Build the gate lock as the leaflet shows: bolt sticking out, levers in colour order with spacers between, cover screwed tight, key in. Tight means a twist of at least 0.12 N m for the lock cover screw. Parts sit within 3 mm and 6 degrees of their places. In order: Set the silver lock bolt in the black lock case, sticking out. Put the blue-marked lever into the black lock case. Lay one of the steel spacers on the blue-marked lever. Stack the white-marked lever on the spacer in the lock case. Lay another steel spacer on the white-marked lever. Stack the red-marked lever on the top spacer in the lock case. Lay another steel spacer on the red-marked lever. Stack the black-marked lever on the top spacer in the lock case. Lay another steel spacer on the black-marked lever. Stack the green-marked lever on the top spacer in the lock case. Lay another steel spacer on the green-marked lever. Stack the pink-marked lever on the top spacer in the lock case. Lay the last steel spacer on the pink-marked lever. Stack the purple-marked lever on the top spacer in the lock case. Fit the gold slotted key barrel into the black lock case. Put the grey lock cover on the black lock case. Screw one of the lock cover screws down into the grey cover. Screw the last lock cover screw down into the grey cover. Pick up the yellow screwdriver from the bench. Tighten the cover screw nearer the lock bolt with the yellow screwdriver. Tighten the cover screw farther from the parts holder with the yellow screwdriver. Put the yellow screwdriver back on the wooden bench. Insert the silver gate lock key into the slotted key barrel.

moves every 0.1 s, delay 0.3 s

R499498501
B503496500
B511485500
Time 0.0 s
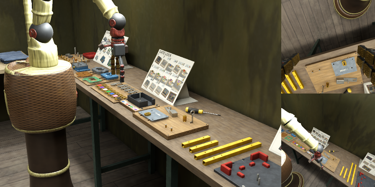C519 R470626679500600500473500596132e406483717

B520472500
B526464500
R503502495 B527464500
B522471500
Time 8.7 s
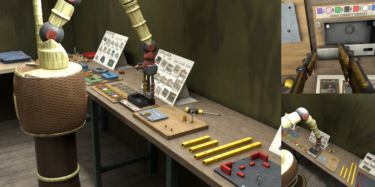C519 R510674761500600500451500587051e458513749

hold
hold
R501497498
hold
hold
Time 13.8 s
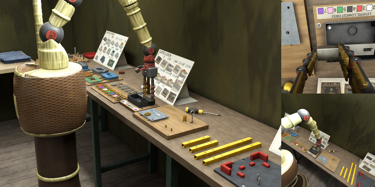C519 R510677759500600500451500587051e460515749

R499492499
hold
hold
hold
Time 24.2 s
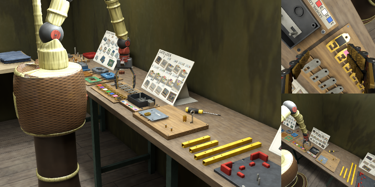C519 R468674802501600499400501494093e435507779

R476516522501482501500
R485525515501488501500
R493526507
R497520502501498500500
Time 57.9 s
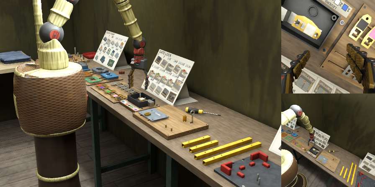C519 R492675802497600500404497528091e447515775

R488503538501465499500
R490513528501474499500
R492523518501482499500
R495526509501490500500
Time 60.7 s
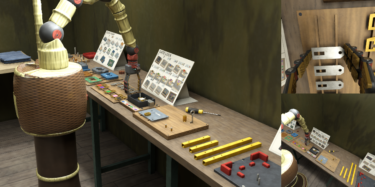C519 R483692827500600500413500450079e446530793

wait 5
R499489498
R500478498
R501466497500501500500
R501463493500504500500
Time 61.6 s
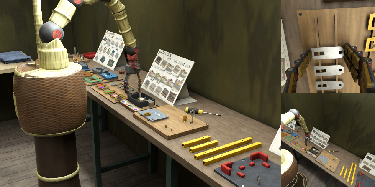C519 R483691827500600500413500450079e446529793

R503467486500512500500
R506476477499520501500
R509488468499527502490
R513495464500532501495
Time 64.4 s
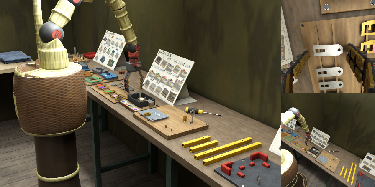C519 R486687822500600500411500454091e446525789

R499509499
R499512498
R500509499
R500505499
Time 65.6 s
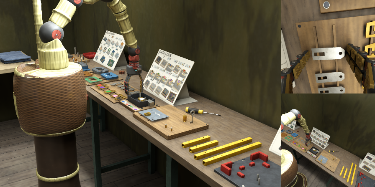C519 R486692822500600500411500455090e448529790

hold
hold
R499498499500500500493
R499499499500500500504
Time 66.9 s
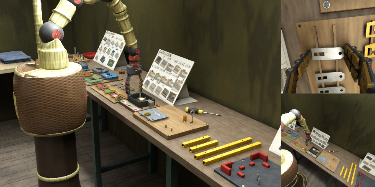C519 R486691822499600500411500455079e448529790

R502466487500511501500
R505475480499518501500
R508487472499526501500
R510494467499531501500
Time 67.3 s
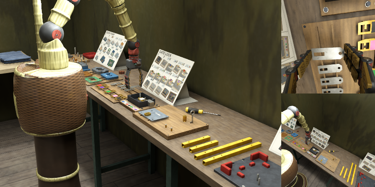C519 R486678820500600501408500461080e444519785

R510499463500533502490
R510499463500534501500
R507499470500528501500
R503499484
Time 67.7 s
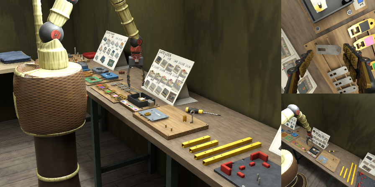C519 R490675808498600500400498500073e446515777

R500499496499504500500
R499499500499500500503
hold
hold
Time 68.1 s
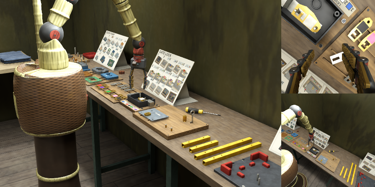C519 R492675800497600501403497525070e448515773

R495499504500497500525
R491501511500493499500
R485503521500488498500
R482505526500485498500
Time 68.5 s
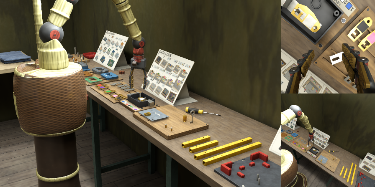C519 R492676801497600501403497524072e448515773

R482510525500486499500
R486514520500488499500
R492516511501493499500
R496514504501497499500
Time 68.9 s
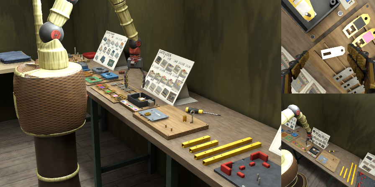C519 R486678811499600500400499506095e445517781

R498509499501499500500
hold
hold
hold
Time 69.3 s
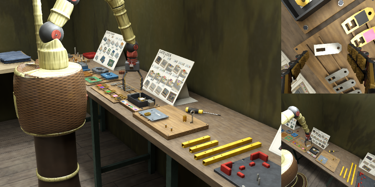C519 R483685814500600500400500499095e445521784

hold
R501504498500500496500
R502509498500500493500
R501513499500500492500
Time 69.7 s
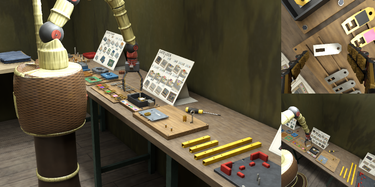C519 R483685814500600500400500499095e445522784

R501511500500500493500
R500510499
R500507499
R502504499
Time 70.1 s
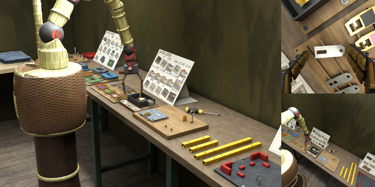C519 R484690814509600500400509499095e444525786

R504500499
R506498498500499499500
R507498497500497499500
R507498497500496500500
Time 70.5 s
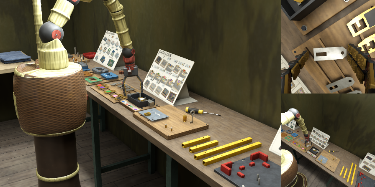C519 R485692814510599500401510499095e445527787

R508498497500495500500
R508497497500494500500
R508497497500493500500
R507497497500493500500
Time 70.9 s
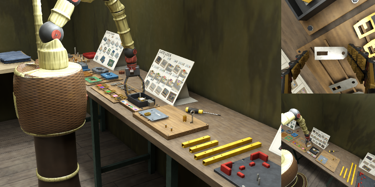C519 R488692814510599500401510494095e447527786

R506498498501493499500
R506497499501494499500
R506497498500494500500
R502497498
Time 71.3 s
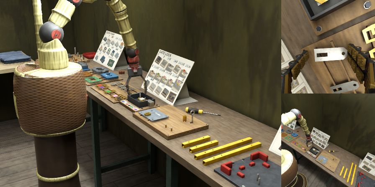C519 R491692813510599502402510484095e449527785

R498498498
R496499498
hold
hold
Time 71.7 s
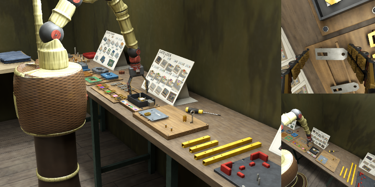C519 R493691813510599502403510479095e450527784

hold
R499498499500500503496
R498499500499500506500
R498499500499500507500
R498499500499500506500
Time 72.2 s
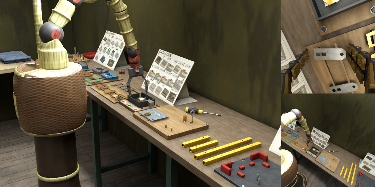C519 R492691813510599502403510479095e449527785

R498499500499500504500
hold
hold
R499498499501500500477
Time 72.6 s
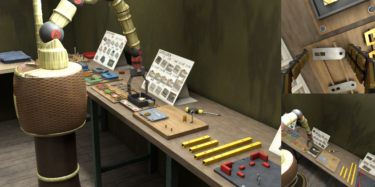C519 R492692813501600500402501479091e452529785

hold
hold
hold
hold
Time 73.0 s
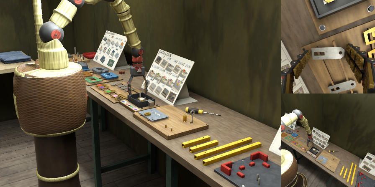C519 R492692813500600500402500479085e452529785

hold
hold
hold
hold
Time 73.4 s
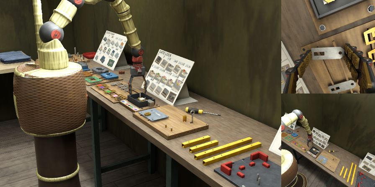C519 R492692813500600500402500479079e452529785

hold
R499489499
R499479499
R500468498500501500500
R499464494500504500500
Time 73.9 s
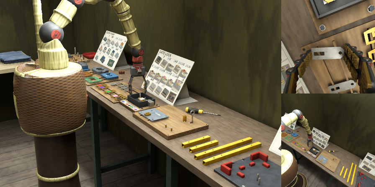C519 R492692813500600500402500479079e452529785

R501467488500511501500
R503475481499518501500
R505487473499525502500
R507494468500530502500
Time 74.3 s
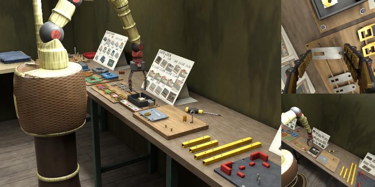C519 R492680812501600501401501483079e448518780

R506499465500533502500
R507499465500533501500
R506499466500533501500
R506499466500533501500
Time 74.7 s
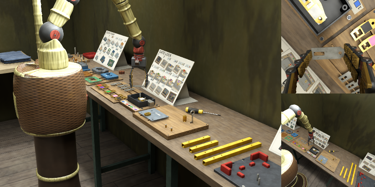C519 R494675802498600501402498520079e450515773

R506500466500532501500
R506500468501531501500
R505500473501526500500
R504501479500520500500
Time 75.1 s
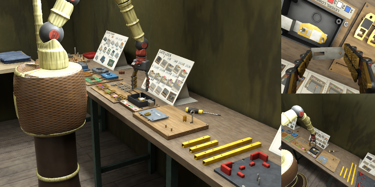C519 R497675788497600502422496562079e453514764

R501505487500512500500
R500508493500506500500
R499506497500502500500
hold
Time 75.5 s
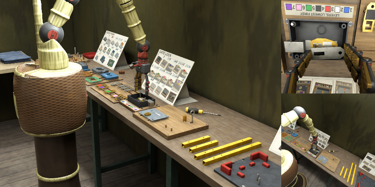C519 R499676778497600504447495585079e455514758

hold
hold
R499499498
R499501499
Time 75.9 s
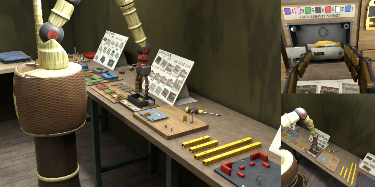C519 R500679777497600504450495586079e456516758

R499503499
R499504499
R499504499
R499504499
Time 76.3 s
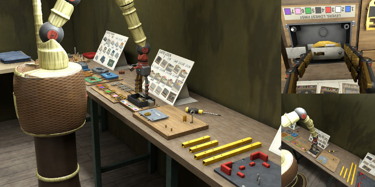C519 R499680777497600505450495586079e456516759

R499504499
R499504499
R499505499
R499505499
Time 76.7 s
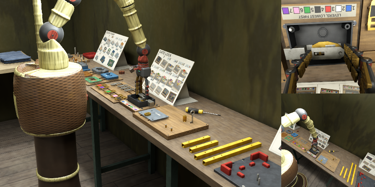C519 R499682777497600505450495586079e457518759

R499503498500500500510
R499501498500500500505
hold
hold
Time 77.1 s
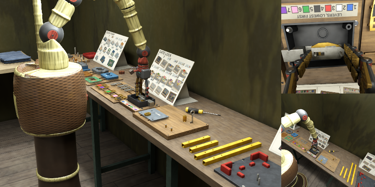C519 R499684777497600505450495586079e458520759

hold
hold
hold
hold
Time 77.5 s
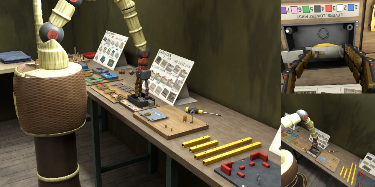C519 R499685777497600504450495586084e459520759

R500488500
R499478500500500500510
R496473504500497500500
R489478509500494500500
R481486520500489500500
R473493529500484500500
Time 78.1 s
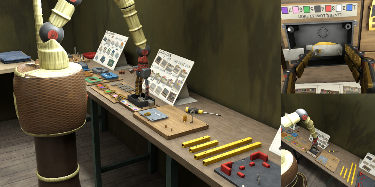C519 R499680778498600504450495586084e455515759

R465497538499479500500
R461498544500476499500
R460498546500475499500
R459498545500475500500
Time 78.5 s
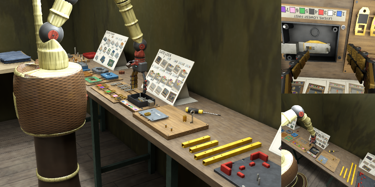C519 R491675787497600503435495576094e449512766

R459498545500475500500
R459498546501475500500
R459499546501475500500
R460498546501474500500
